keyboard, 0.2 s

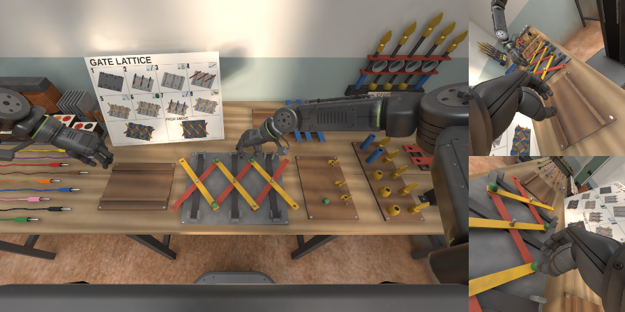R 48 542 381, 0 100 0, -98 0 17, 20, tips 12 23 104, 20 56 105, 4 56 105, -9 35 48, -18 35 44. L -361 448 288, 0 100 0, -100 0 0, 20, tips 13 -23 104, 20 -56 105, 6 -56 105, -8 -34 56, -18 -33 50. Base. Head 0 55. Camera 598, 0 82 57, 100 0 0

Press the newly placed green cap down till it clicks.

R> a2 f7 w1 middle 1 1 0 ring 0 -1 4 little 0 1 2
